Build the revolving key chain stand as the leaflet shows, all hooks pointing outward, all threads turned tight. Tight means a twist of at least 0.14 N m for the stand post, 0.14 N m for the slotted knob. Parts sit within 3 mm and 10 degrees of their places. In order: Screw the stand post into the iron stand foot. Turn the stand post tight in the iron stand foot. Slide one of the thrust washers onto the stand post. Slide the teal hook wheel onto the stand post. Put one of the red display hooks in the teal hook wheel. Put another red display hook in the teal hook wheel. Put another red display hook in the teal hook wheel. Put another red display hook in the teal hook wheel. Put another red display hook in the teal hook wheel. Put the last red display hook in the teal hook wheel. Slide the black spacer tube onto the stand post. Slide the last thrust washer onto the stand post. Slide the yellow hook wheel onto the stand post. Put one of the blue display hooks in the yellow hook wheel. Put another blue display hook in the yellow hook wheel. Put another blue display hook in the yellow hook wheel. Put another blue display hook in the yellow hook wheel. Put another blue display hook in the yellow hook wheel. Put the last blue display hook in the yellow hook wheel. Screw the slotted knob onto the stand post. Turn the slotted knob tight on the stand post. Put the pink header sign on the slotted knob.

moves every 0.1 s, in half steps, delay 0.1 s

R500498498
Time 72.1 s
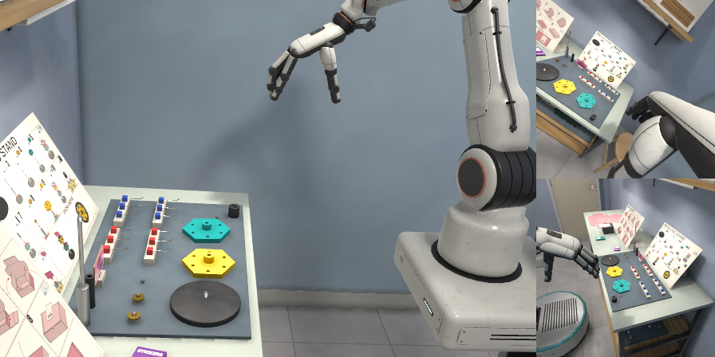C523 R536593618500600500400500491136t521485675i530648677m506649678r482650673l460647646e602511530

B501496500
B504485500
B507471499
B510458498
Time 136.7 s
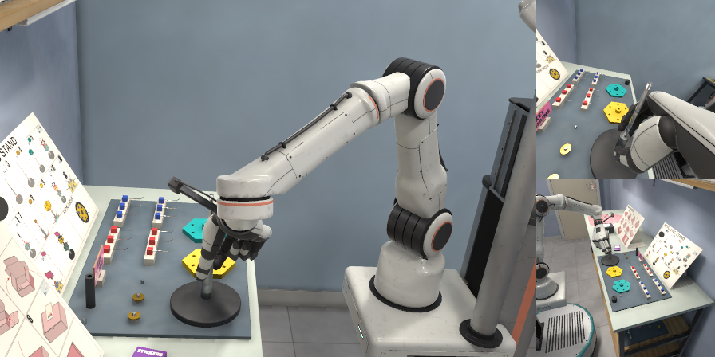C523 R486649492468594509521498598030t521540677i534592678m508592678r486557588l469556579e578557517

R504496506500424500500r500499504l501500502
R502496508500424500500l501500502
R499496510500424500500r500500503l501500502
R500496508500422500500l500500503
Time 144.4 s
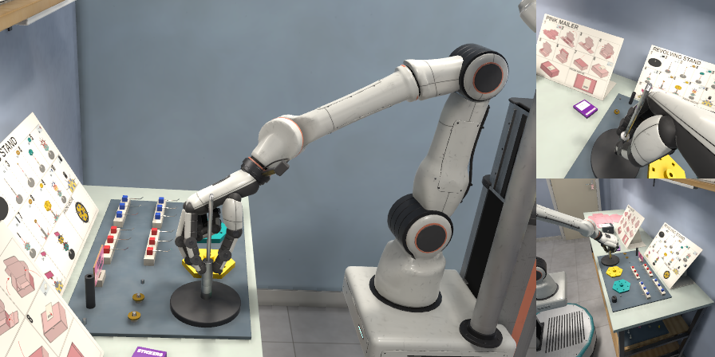C523 R486649493500594467400498495012t521550676i534581678m509585678r485561579l469560572e614553539

R504500502502526500500
R504498502502526500500
R504500500500528498500
R504500500500528498500
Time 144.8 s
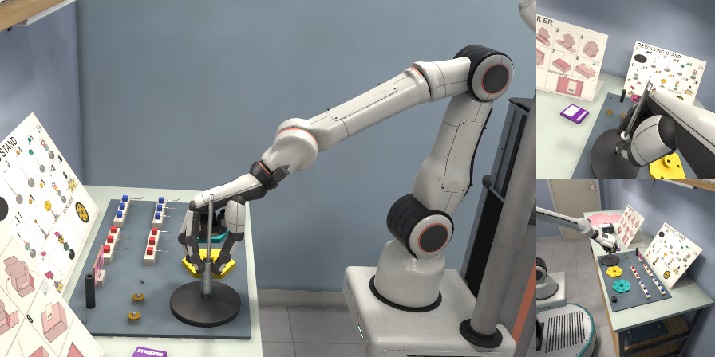C523 R486649492493594468401498515012t521550676i534581678m509585678r485561579l469560572e617553541

R504498502502528498500
R504498502502530498500
R502500502502530500500
R504500500502538500500
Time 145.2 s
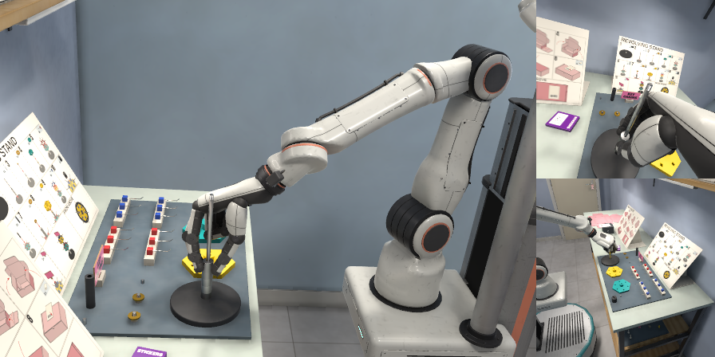C523 R486649492487594469406498533012t521550676i534581678m509585678r485561579l469560572e616553543

R504498500500550498500
R504498500500560498500
R504498498502570498500
R504498496502576500500
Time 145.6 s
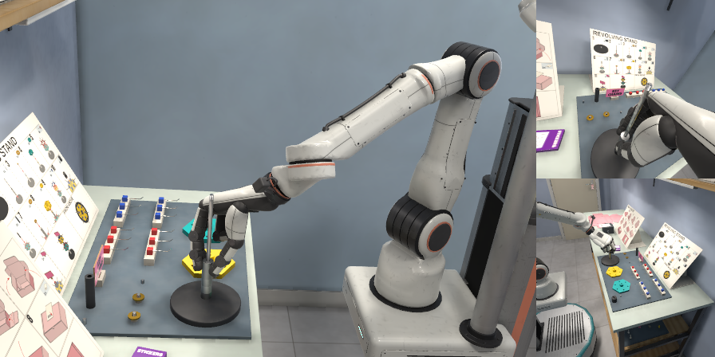C523 R486649492477594476425498566012t521550676i534581678m509585678r485561579l469560572e610552542

R504498496500576500500
R502498498500576498500
R502498498500578498500
R502498498500578498500
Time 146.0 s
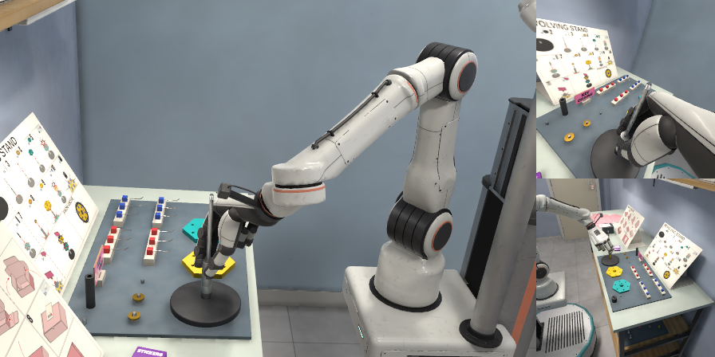C523 R486649492467594491466498594012t521550676i534581678m509585678r485561579l469560572e593552529

R502500498498578498500
R502500498498576498500
R500500498500576498500
R500500498500574498500
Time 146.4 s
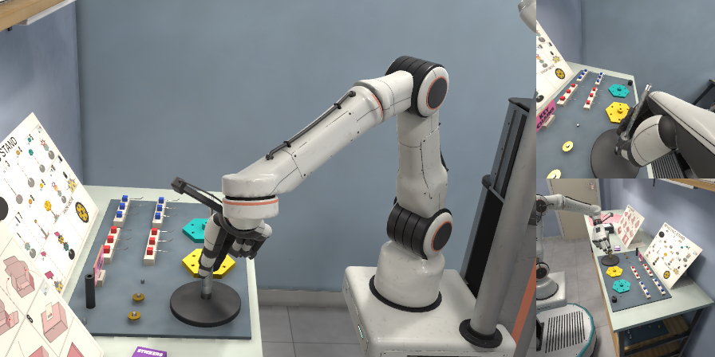C523 R486649492469594512531498595012t521550677i534581678m509585678r485561579l469560572e575558515

R500500500500564500500
R502500500498552500500
R502500500498540500500
R502500500498528500500
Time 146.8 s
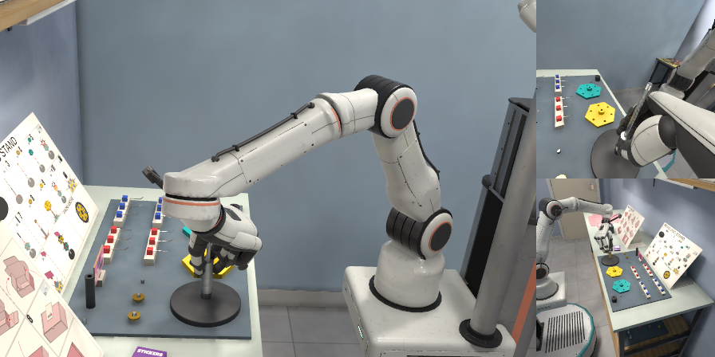C523 R486649492478594526572498569012t521550676i534581678m509585678r485561579l469560572e561567507

R504500502500512500500
R504500502
hold
hold
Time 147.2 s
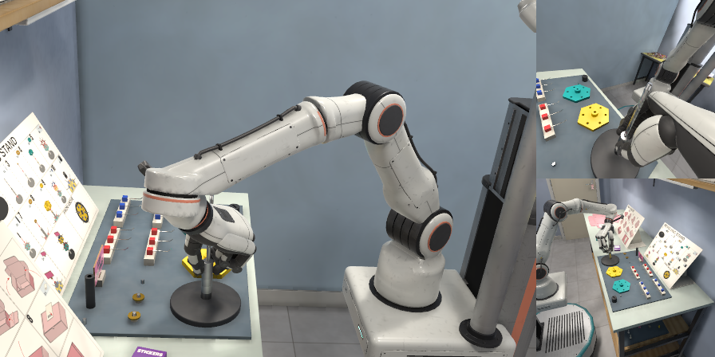C523 R486649492482594528580498559012t522550676i534581678m509585678r485561579l469560572e557569507

Rt500512497i498494498m500493498
R504498502498496500500t500503499i500498499m500498499
R506500502498488500500t500499500i500501500m500501500
R506500502500478500500t500499500i500501500m500501500
R506498502500464500500t500498500i500502500m500502500
R506498504500452500500t499498500i500502500m500503500
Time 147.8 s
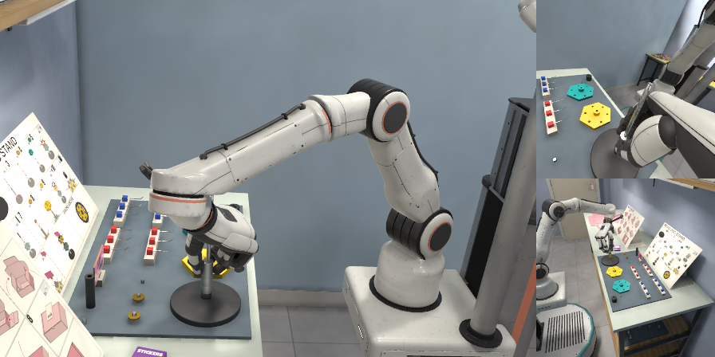C523 R486649492479594526575498566015t522548677i534582678m509586678r485561579l469560572e560567507

R508496506500438500500t499494500i500508500m500507500r500499502l500499502
R508496506500428500500i499509500r500499505l501498505
R507496508500422500500i500507500m500503500r500498505l502496506
R505496508500420500500i500502500r500498509l501499506
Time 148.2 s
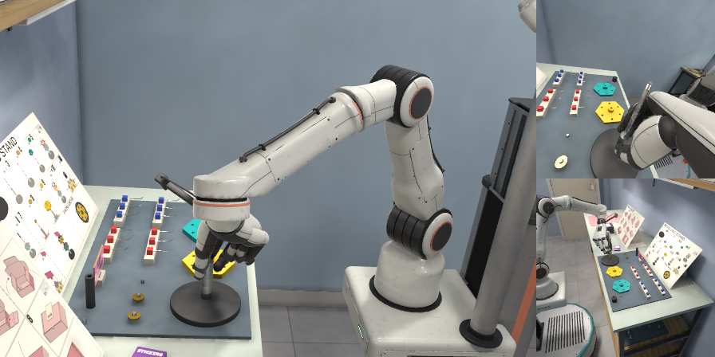C523 R486649492471594515541498591027t521543677i534590678m509592678r486560582l469558574e572560512

R504496506500420500500r500499506l500499503
R504496506500422500500r500500505l500500502
R503496508500424500500r500500503l500500502
R503496508500422500500r500500503l501500502
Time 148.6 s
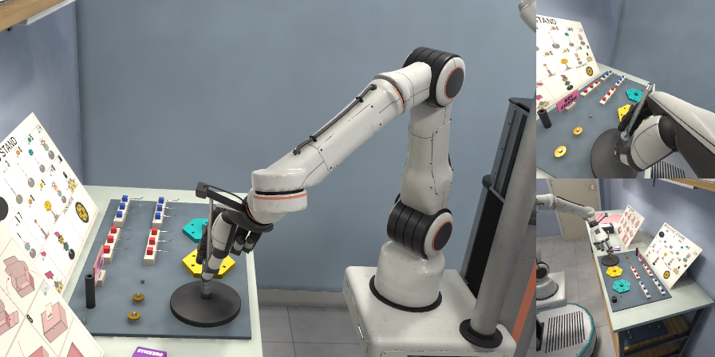C523 R486649492467594497484498599029t521542677i534592678m509592678r486558590l469556580e589553526

R502498508500422500500l501500502
R502498508500422502500r500499502l501500502
R500498508498426502500l500500502
R502498506498430500500
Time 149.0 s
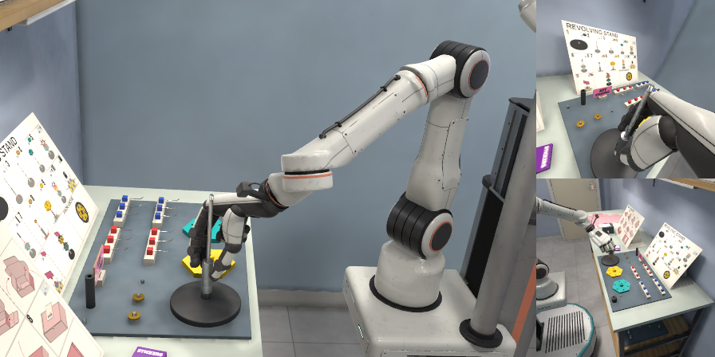C523 R486649492475595480433498574029t521541677i534592678m509592678r486558593l469556582e606552540

R500498506500444502500l501499502
R500496506500460504500
R502498504500468502500
R500498504500470502500
